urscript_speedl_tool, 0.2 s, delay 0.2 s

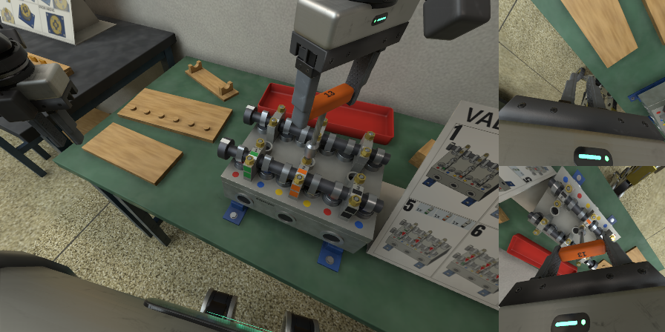R 99 186 236, 0 100 0, -85 0 -53, 76. L -323 289 278, 0 100 0, 98 0 19, 20. Base. Head 14 53. Camera 461, 0 80 60, 100 0 0

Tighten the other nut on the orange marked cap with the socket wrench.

speedl(in_tool([0.004, 0.001, 0.026, 0.00, 0.00, 0.00]), a=5) # right
rq_move(103) # right
speedl(in_tool([0.000, 0.000, 0.000, 0.00, 0.00, 0.00]), a=5) # left
rq_move(210) # left
set_base([0.000, 0.000, 0.00])
set_head([0.00, 0.00])
